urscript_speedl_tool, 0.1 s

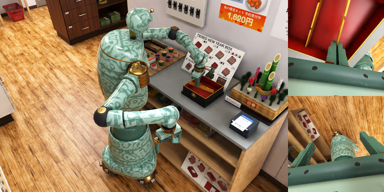R 83 954 748, 1 100 0, -87 1 -49, 110. L 327 1023 1314, -1 100 0, -59 0 -81, 2. Base. Camera 1112, -2 65 76, 100 4 0

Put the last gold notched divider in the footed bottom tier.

speedl(in_tool([0.000, 0.000, 0.000, 0.00, 0.00, 0.00]), a=5) # right
rq_move(0) # right
speedl(in_tool([0.004, -0.016, 0.036, 0.03, -0.06, 0.68]), a=5) # left
rq_move(255) # left
set_base([0.000, 0.000, 0.00])
